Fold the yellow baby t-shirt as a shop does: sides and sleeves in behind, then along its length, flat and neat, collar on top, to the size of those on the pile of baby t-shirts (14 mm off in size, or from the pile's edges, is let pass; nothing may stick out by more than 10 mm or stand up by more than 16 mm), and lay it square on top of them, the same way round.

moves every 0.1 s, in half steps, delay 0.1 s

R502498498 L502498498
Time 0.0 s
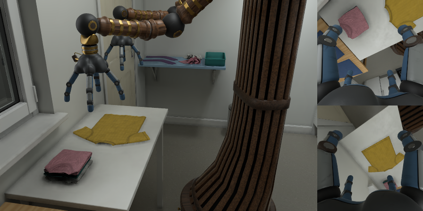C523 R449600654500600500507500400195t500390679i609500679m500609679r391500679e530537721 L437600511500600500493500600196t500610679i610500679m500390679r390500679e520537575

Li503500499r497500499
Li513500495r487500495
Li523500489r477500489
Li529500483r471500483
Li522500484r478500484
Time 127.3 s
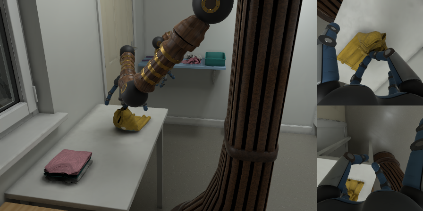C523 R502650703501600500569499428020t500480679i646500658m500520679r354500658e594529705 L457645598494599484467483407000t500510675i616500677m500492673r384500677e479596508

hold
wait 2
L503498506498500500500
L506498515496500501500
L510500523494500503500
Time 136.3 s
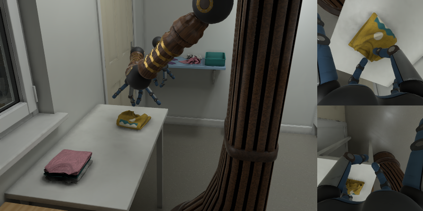C523 R502650703501600499569499428020t500480679i646500658m500520679r354500658e594529705 L468652626495599487462486409030t500525679i646500657m500475679r354500658e482586532

L479484443511510494500
L476486435509512495500
L473488429509514495500e489522429
L471490428509514495500
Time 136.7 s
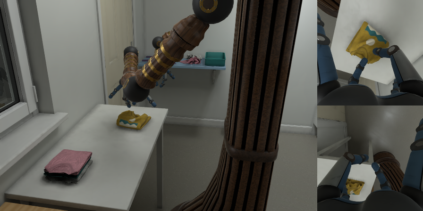C523 R502650703500600499569499428020t500480679i646500658m500520679r354500658e594529705 L463649613498600496453496412030t500525679i646500657m500475679r354500658e480594516

L471492428509516495500
L473494427508516497500
L473496429508514497500
L474496433508514497500
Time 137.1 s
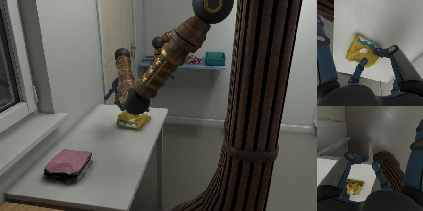C523 R502650703501600499569499428020t500480679i646500658m500520679r354500658e594529705 L456647598501600504443504418030t500525679i646500657m500475679r354500658e481600498

L476498439506512497500
L480498450504510499500
L490498471
hold
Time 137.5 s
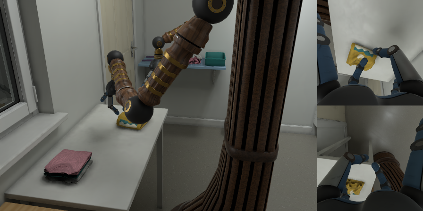C523 R502650703501600500569499428020t500480679i646500658m500520679r354500658e594529705 L451647587503600509436509424030t500525679i646500657m500475679r354500658e484604486

hold
hold
hold
L502500498
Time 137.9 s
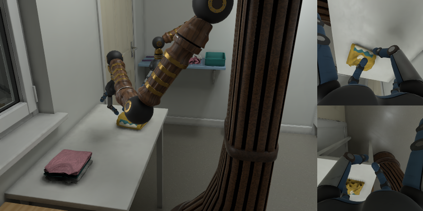C523 R502650703501600499569499428020t500480679i646500658m500520679r354500658e594529705 L451647586503600509436508424030t500525679i646500657m500475679r354500658e484604485

hold
L502500500
hold
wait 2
L505504503504496497500t500503500m500497500
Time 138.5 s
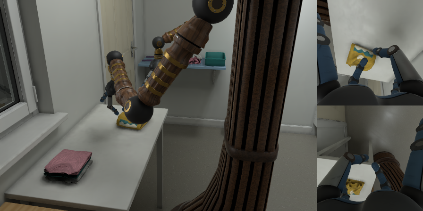C523 R502650703501600500569499428020t500480679i646500658m500520679r354500658e594529705 L451647587503600508436508424030t500525679i646500657m500475679r354500658e484604486

L507510509507490495500
L510516511509486495500
L510518513509484495500
L510520515509484495500
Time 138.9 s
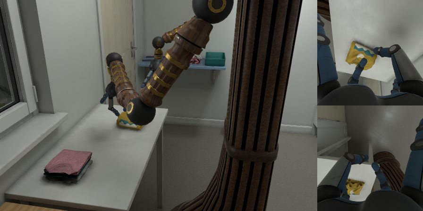C523 R502650703501600500569499428020t500480679i646500658m500520679r354500658e594529705 L452650589505599513442514420035t500527679i646500657m500473679r354500658e487606486

L513522516511484494500
L513524516511484494500
L512526514511484492500
L510526515509486493500
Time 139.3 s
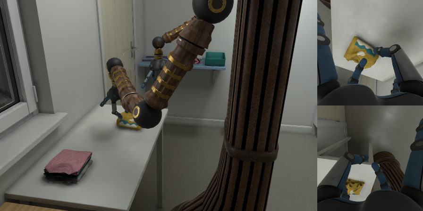C523 R502650703501600500569499428020t500480679i646500658m500520679r354500658e594529705 L454655593508597521453522415036t500527679i646500657m500472679r354500658e493609486

L510528515507488495500
L508530513507490495500
L507530509508492497500
L505528507506494497500
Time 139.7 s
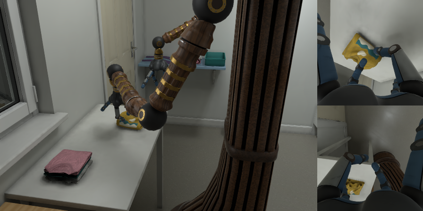C523 R502650703501600500569499428020t500480679i646500658m500520679r354500658e594529705 L456661597511596527462529412036t500527679i646500657m500472679r354500658e497611487

L505528507504496497500
L505528505504496497500
L505526505
L505524503502498500500
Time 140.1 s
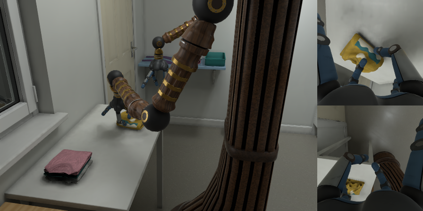C523 R502650703501600500569499428020t500480679i646500658m500520679r354500658e594529705 L457668599512594531466533412036t500527679i646500657m500472679r354500658e500612487

L504522501502498500500
L502518502
L502516502
hold
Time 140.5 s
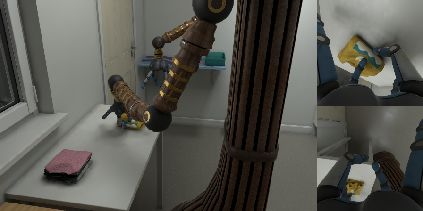C523 R502650703501600500569499428020t500480679i646500658m500520679r354500658e594529705 L458673600512594532468534412036t500527679i646500657m500472679r354500658e501613487

hold
hold
hold
L502500500t500498500m500502500
L502502502502500502500t500496498i499500501m500506497r501500501
